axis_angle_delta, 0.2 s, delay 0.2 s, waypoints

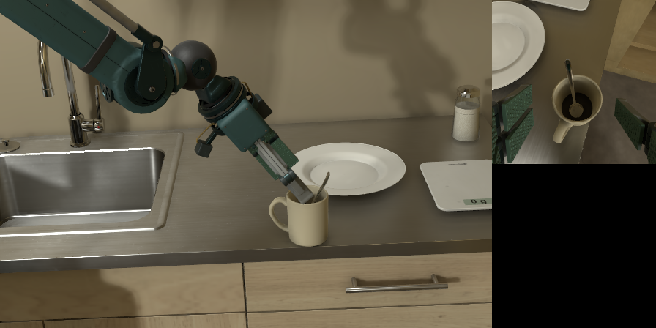R 842 -264 133, 51 -25 -82, -48 -88 -3, 112. Camera -93 -1155 784, 61 66 -43, 72 -70 -6

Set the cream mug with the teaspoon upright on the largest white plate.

position: -0.2 0.3 -0.2; rotation: 0.23 0.79 -0.57 6.0; gripper: 11.8
